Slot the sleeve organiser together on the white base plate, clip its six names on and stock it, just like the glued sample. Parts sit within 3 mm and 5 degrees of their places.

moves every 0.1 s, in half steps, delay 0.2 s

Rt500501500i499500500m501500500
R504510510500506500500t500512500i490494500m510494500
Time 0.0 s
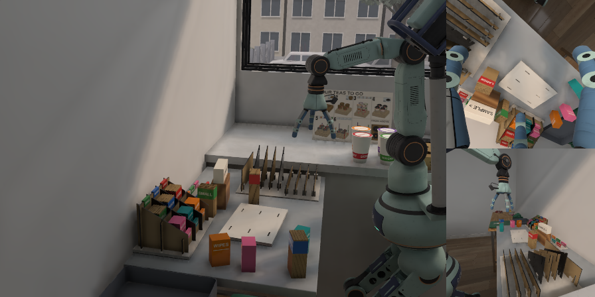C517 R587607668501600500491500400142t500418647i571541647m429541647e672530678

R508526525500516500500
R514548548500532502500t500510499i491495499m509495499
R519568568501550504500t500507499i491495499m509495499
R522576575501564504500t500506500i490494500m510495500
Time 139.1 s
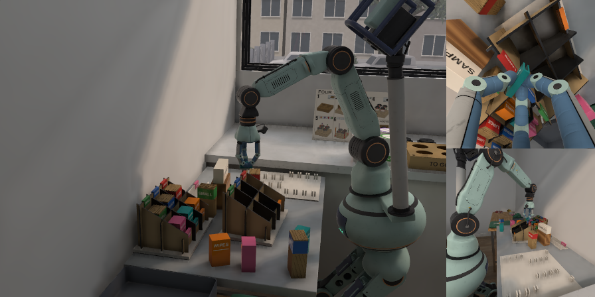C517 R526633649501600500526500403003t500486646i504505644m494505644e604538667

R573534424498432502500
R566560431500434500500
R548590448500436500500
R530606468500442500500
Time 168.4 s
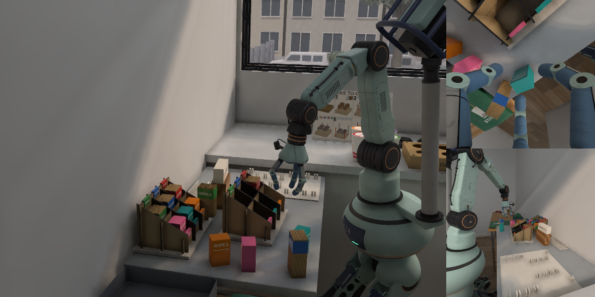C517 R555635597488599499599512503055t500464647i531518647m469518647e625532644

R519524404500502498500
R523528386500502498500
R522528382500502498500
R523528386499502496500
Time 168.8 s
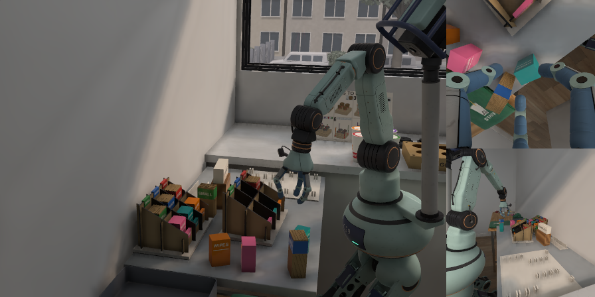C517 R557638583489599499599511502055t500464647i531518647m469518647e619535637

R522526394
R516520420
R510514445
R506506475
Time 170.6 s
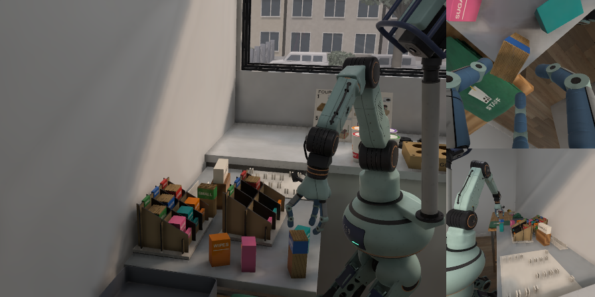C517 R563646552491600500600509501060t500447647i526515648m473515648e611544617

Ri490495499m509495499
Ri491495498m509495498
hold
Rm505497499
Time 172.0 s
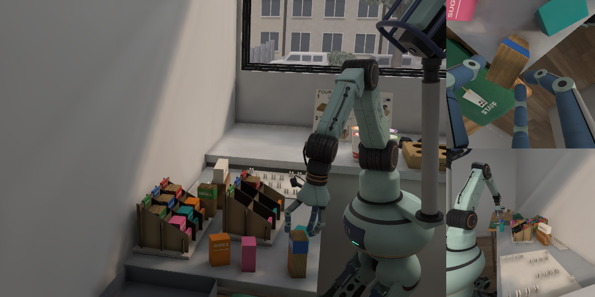C517 R564651552492600501600508504042t500441646i512507646m488507647e610545615

R498510500
hold
hold
hold
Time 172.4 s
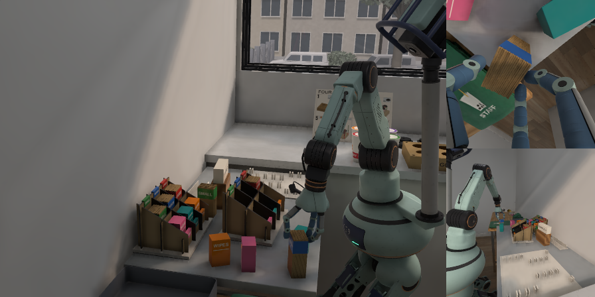C517 R563655552492600501600508504042t500441646i512507646m488507647e608547614

Rt500511500
hold
hold
Rt500505500
Rt500506500i499499500
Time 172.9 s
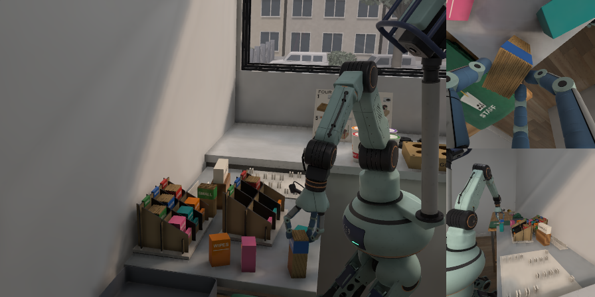C517 R563655552492600501600508504036t500449647i512507646m488507647e608547614

Rt500507500i499498500
Rt500507500i499497500m501498499
Rt500507500i499495500m501497499
Rt500507499i499494499m501495498
Ri499493498m501494498
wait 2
R500488500
R500470502
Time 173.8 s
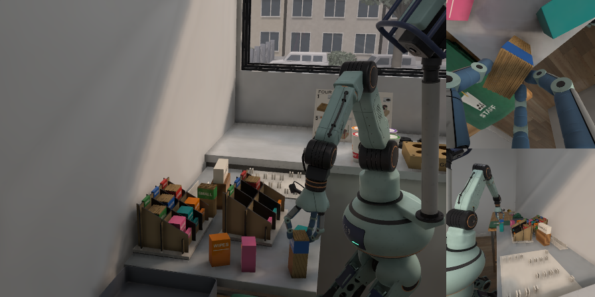C517 R563655552492600501600508504035t500451647i512506647m488507646e608547614

R497436503500502500500
R495404511502506502500
R486388534502510502500
R476390560500512502500
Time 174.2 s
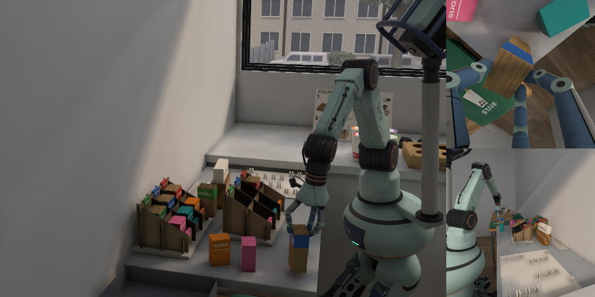C517 R563650552492600501600508504035t500450647i512506647m488506646e610545616

R464412588500514502500
R455438609501514504500
R451460620503516505500
R450470622502516502500
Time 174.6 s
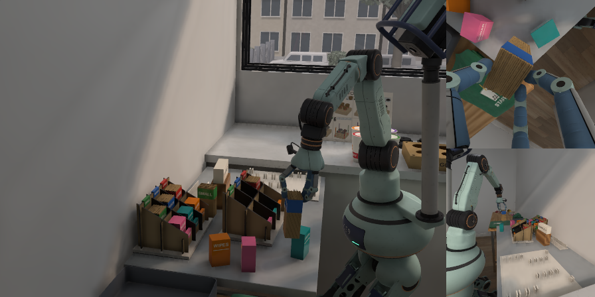C517 R558626564490599501599510495035t500450647i512506647m488506646e616538629

R449474626502516502500
R450476624503516505500
R447476628503516505500
R447476626501514504500
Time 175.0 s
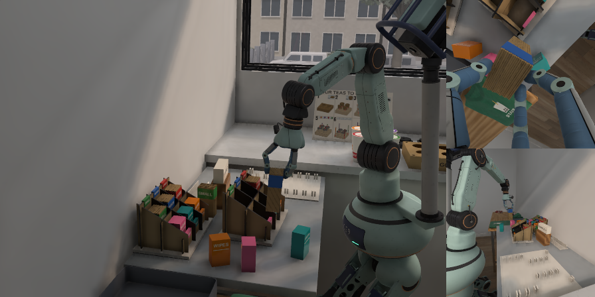C517 R549619587488599502598512485035t500450647i512506647m488506646e621534641

R451476620501512504500
R454478615503510505500
R463482590503508503500
R474488562
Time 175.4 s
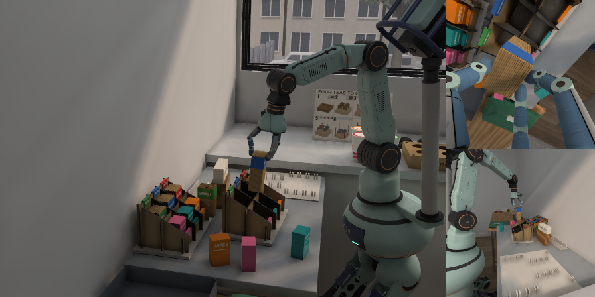C517 R538613614486599504596515474035t500450647i512506647m488506646e625532646

R485496529502502500500
hold
hold
R500500500
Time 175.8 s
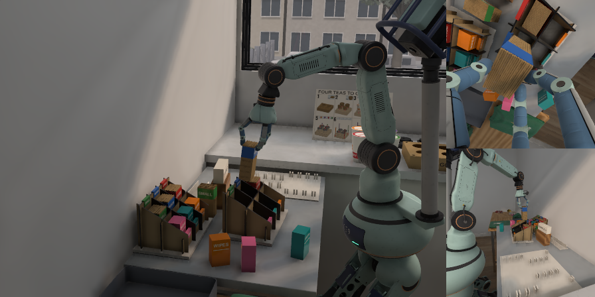C517 R531610631485599505594516470035t500450647i512506647m488506646e624532647

hold
R500506502
R500516502
R500536502500502500500
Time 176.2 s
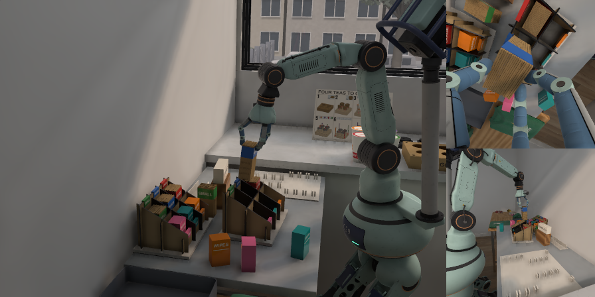C517 R531610631485599505594516470035t500450647i512506647m488506646e624532647

R500556500
R498572500
R500582500
R500588500
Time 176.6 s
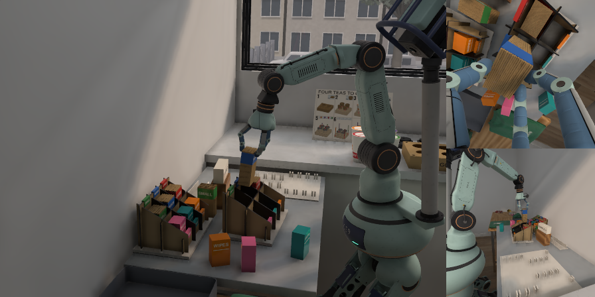C517 R530617632485599506594516469035t500450647i512506647m488506646e622533646

R500584500
R500582500
R502576500
R502560500
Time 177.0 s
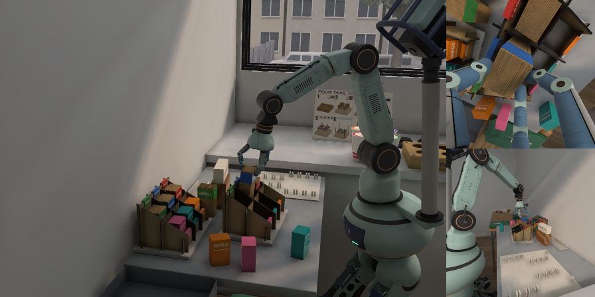C517 R530635632485599506594516469035t500450647i512506647m488506646e616535645

R500538500
R500518500
hold
hold
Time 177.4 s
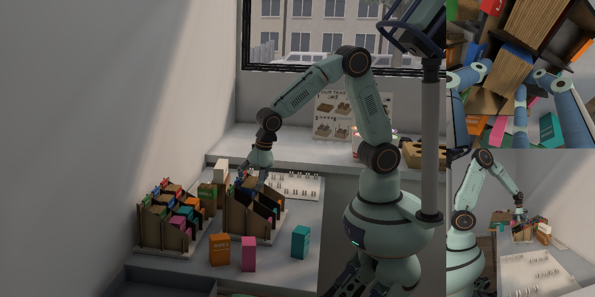C517 R530649632485599506594516469035t500450647i512506647m488506646e610537644

hold
R502504500
R502510498498502498500
R502512498
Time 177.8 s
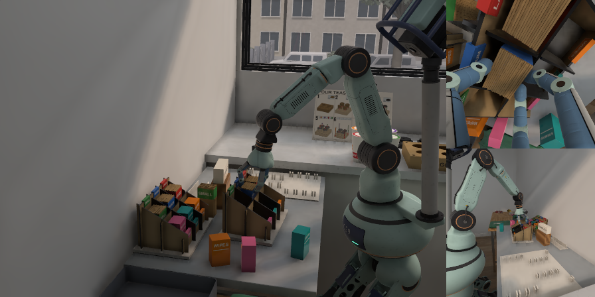C517 R531649632485599506594516469035t500450647i512506647m488506646e610537644

R500510500
R500506500
hold
hold
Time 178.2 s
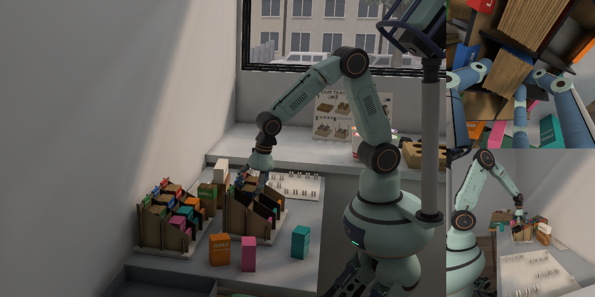C517 R531652631486599505594515468034t500450647i511506647m488506646e608538643

Rt500501500i500501500m500501500
R502502500t500501500i500501500m500500501
R504502499t500498500i502501500m498501500
R502494498t500497500i504501500m496501500
R502456498t500497500
R500422500
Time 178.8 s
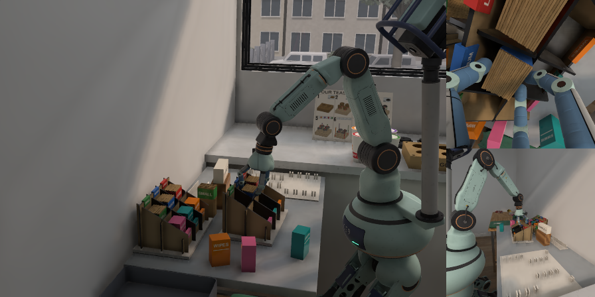C517 R531652631486599505594515468036t500449647i511507647m488507647e609538643

R502440500t500501500i506503500m494504500
Rt500504500i516509500m484510500
Rt500507500i516509500
Rt500509500
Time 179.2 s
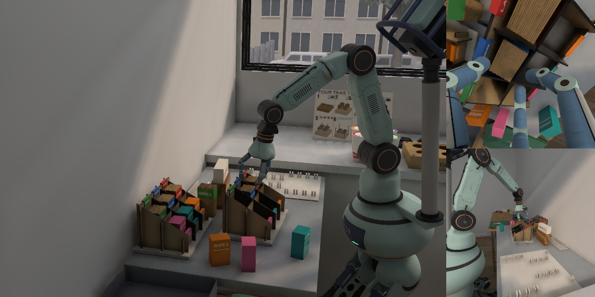C517 R532641631486599505594515468044t500446647i516509647m484508646e614535645

Rt500509500
Rt500509500
Rt500508500
hold
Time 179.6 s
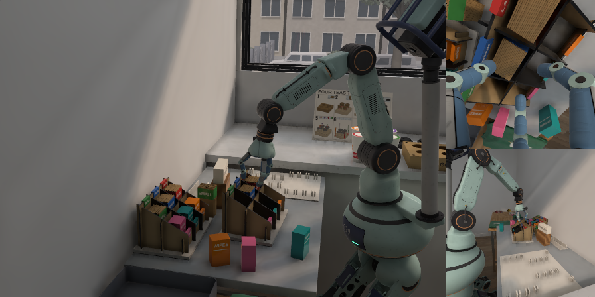C517 R532641631486599505594515468060t500456647i531517647m469517646e614535645

R491486502498508500500
R478470505498520500500
R452470514497538497500
R425484522495556497500
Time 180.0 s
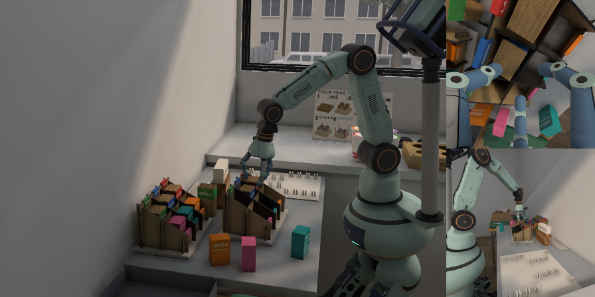C517 R531640631486599505593514466056t500463647i531518647m469518646e614535645

R414496526495566497500
R414498526495572497500
R421498523495570497500
R423496524497570497500
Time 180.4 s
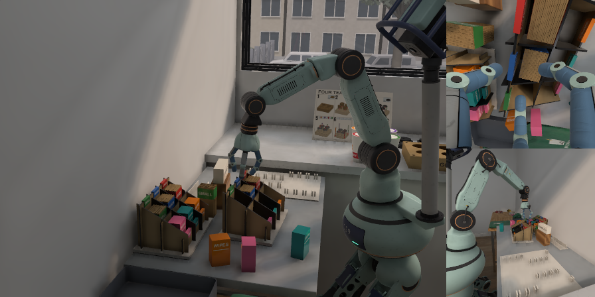C517 R517635635491599506574511433056t500464647i531518647m469518646e603540644

R423498524498570500500
R421502523500570500500
R423520522500570498500
R430544519500568498500
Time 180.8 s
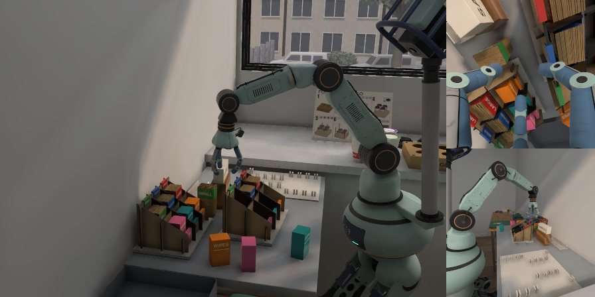C517 R502635640496600507536508407056t500464647i531518647m469518646e587551644

R449558515500556500500
R476556507502540500500
R494538501502522500500
hold
